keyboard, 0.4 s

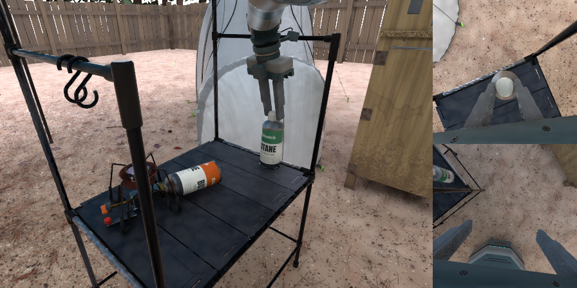R 501 -18 626, 0 100 0, 100 0 6, 128. L 166 247 708, 21 97 14, 55 0 -83, 38. Camera 429, -1 44 90, 100 2 0

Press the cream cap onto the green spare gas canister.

L> a1 f5 x37
